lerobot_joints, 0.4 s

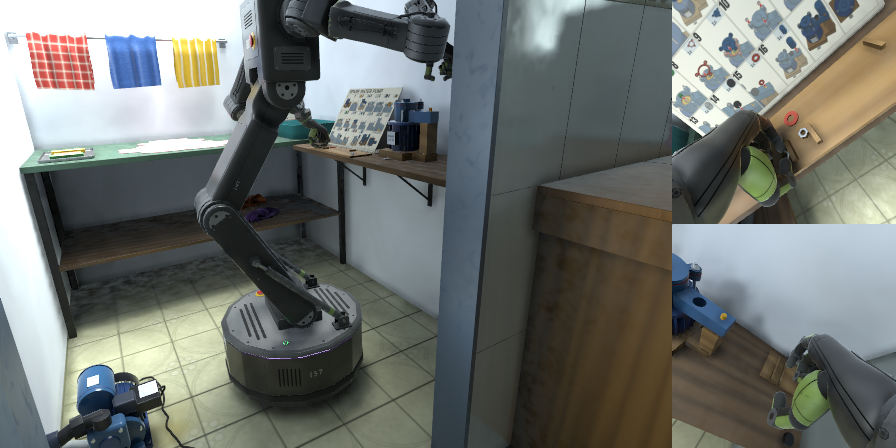R joints 63 50 -54 122 52 -89 52, 473 -183 1036, 0 0 -100, 99 13 0, 23, tips 17 21 106, 17 73 107, 6 44 74, -10 40 66, -21 39 60. L joints -26 32 32 101 51 -56 -20, 315 501 767, -1 0 -100, -100 -6 1, 2, tips 17 -34 106, 18 -59 108, 7 -43 70, -10 -40 62, -22 -40 56. Torso joints 457. Base. Camera -329 -1296 1027, 35 88 -32, 93 -38 -3
{"right_j1.pos": 62.9, "right_j2.pos": 50.3, "right_j3.pos": -53.7, "right_j4.pos": 122.3, "right_j5.pos": 52.1, "right_j6.pos": -89.3, "right_j7.pos": 51.7, "right_grip.pos": 24, "right_thumb_x.pos": 16.8, "right_thumb_y.pos": 20.5, "right_thumb_z.pos": 106.2, "right_index_x.pos": 16.9, "right_index_y.pos": 73.2, "right_index_z.pos": 107.3, "right_middle_x.pos": 6.2, "right_middle_y.pos": 43.8, "right_middle_z.pos": 74.3, "right_ring_x.pos": -9.6, "right_ring_y.pos": 39.9, "right_ring_z.pos": 65.9, "right_little_x.pos": -20.9, "right_little_y.pos": 39.2, "right_little_z.pos": 59.9, "left_j1.pos": -26.4, "left_j2.pos": 32.3, "left_j3.pos": 31.9, "left_j4.pos": 100.8, "left_j5.pos": 51.5, "left_j6.pos": -56.1, "left_j7.pos": -19.9, "left_grip.pos": 2, "left_thumb_x.pos": 17.4, "left_thumb_y.pos": -33.6, "left_thumb_z.pos": 106.1, "left_index_x.pos": 18.3, "left_index_y.pos": -58.5, "left_index_z.pos": 107.7, "left_middle_x.pos": 6.6, "left_middle_y.pos": -43.4, "left_middle_z.pos": 69.6, "left_ring_x.pos": -9.8, "left_ring_y.pos": -40.5, "left_ring_z.pos": 61.7, "left_little_x.pos": -21.6, "left_little_y.pos": -40.1, "left_little_z.pos": 55.6, "t1.pos": 456.6, "forward.pos": 0.0, "left.pos": 0.0, "turn_left.pos": 0.0}

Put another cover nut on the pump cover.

{"right_j1.pos": 62.9, "right_j2.pos": 50.3, "right_j3.pos": -53.7, "right_j4.pos": 122.3, "right_j5.pos": 52.1, "right_j6.pos": -89.3, "right_j7.pos": 51.7, "right_grip.pos": 25, "right_thumb_x.pos": 16.8, "right_thumb_y.pos": 20.5, "right_thumb_z.pos": 106.2, "right_index_x.pos": 16.6, "right_index_y.pos": 74.0, "right_index_z.pos": 107.6, "right_middle_x.pos": 6.2, "right_middle_y.pos": 43.9, "right_middle_z.pos": 74.4, "right_ring_x.pos": -9.7, "right_ring_y.pos": 39.9, "right_ring_z.pos": 65.6, "right_little_x.pos": -20.6, "right_little_y.pos": 39.2, "right_little_z.pos": 59.9, "left_j1.pos": -27.1, "left_j2.pos": 33.3, "left_j3.pos": 33.4, "left_j4.pos": 103.3, "left_j5.pos": 51.9, "left_j6.pos": -58.2, "left_j7.pos": -18.2, "left_grip.pos": 0, "left_thumb_x.pos": 17.4, "left_thumb_y.pos": -35.1, "left_thumb_z.pos": 105.6, "left_index_x.pos": 18.5, "left_index_y.pos": -56.7, "left_index_z.pos": 107.0, "left_middle_x.pos": 6.5, "left_middle_y.pos": -43.4, "left_middle_z.pos": 69.5, "left_ring_x.pos": -9.8, "left_ring_y.pos": -40.5, "left_ring_z.pos": 61.6, "left_little_x.pos": -21.4, "left_little_y.pos": -40.2, "left_little_z.pos": 55.6, "t1.pos": 456.7, "forward.pos": 0.0, "left.pos": 0.0, "turn_left.pos": 0.0}
